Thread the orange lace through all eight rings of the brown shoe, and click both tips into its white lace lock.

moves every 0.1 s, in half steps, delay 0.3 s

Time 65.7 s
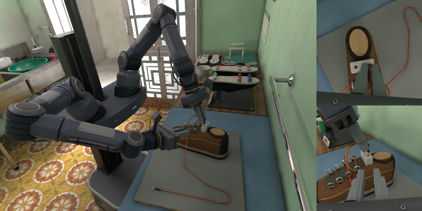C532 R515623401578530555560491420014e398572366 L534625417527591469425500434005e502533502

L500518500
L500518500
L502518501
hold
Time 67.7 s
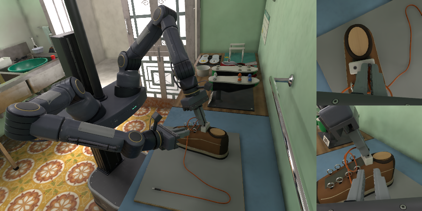C532 R515623401578530555560491420014e398572366 L534628417527591469425500434005e503534501

L499494504498500499509
hold
hold
hold
hold
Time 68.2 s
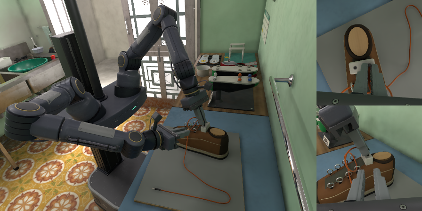C532 R515623401578530555560491420014e398572366 L534628417527591469425500434006e503534501

L499502502
hold
hold
hold
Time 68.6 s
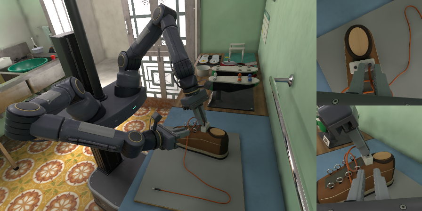C532 R515623401578530555560491420014e398572366 L534627417527591468425500434014e502534502

hold
hold
L499500502
hold
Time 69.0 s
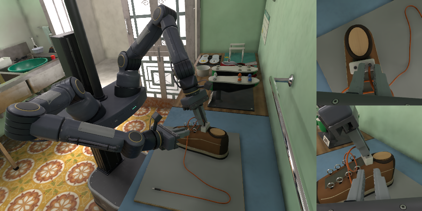C532 R515623401578530555560491420014e398572366 L534627417527591469425500434014e502534502

hold
hold
R506488479486494508500 L499472504
R512476456474490514500 L495448502
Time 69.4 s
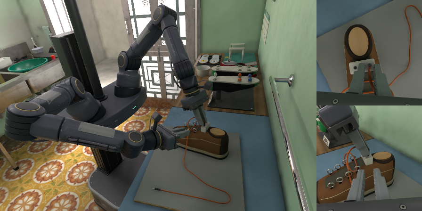C532 R515623401578530555560491420014e398572366 L534628417527591469425500434014e502534501

R517464442468488518500 L472442500499496497500
R516470442468488518532 L445458499498490495510
R516468440468488518500 L416482496495484490500
R516468440466490517500 L403504496493480489500
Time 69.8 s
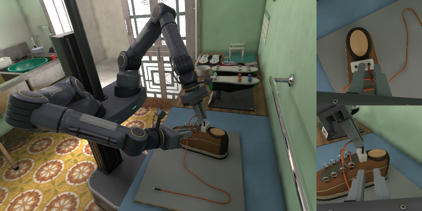C532 R517619393572544554565485426014e404560370 L532620417528591469426500433014e500531504

R516468440465490519500 L395516490492478488500
R516468440468490518500 L399518485492476488500
R516468440468488518500 L402522472492476488500
R513470443468490516500 L412524456492476486500
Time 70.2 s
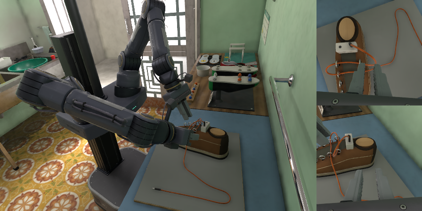C532 R520613381561564546573478435035e414550378 L514619415539587469435502424024e487524498

R509480465479494511500 L424528440492476486500e424530407
L436530425492478488500e427546404
L452530411493478491500
R499498502 L467530406493480491500
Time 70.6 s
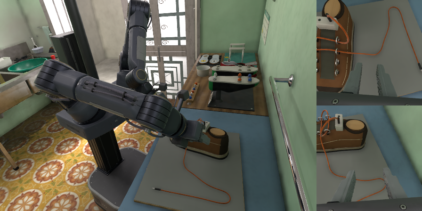C532 R523607369550579536580474446046e424549383 L495624407551581472448503414024e471525482

L473530402493482489500
L476530405493484489500
L476534405493484491500
L479542413492486493500
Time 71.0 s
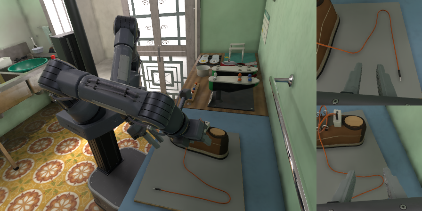C532 R523607369550579536580474446046e424549383 L487631387561576477462502408024e460540464

L486556439496490494500
L492568465497494497500
L497574486
L499572497498500499500
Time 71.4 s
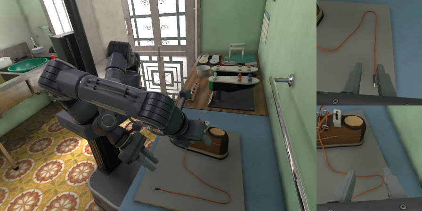C532 R523607369550579536580474446046e424549383 L483640370567572481472501404024e452562451

L501546503
hold
L501498503
hold
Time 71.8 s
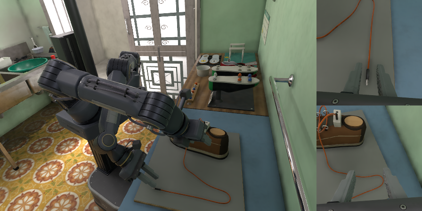C532 R523607369550579536580474446046e424549383 L482654368568571481473500404024e450573447

hold
hold
hold
hold
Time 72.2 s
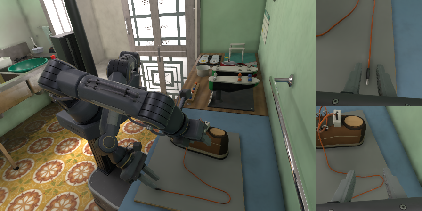C532 R523607369550579536580474446046e424549383 L483654368568571481473500404024e451573447

hold
hold
hold
hold
